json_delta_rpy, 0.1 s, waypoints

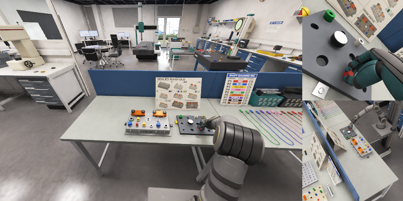R 519 -179 33, 0 0 -100, 99 -17 0, 7, tips 13 29 104, 20 48 105, 5 50 105. Base. Camera 27 163 639, 81 4 -59, 5 -100 0

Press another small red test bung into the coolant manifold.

{"arm": {"position": {"x": -0.1, "y": 0.0, "z": 4.1}, "rotation": {"roll": 0.0, "pitch": 0.1, "yaw": 0.4}, "grip": 0.00, "thumb": {"thumb_x": 0.9, "thumb_y": 8.1, "thumb_z": -2.6}, "index": {"index_x": -1.2, "index_y": -5.1, "index_z": -1.8}, "middle": {"middle_x": -0.1, "middle_y": -5.1, "middle_z": -2.0}}, "base": {"forward": -0.4, "left": -0.1, "turn_left": 0.0}}
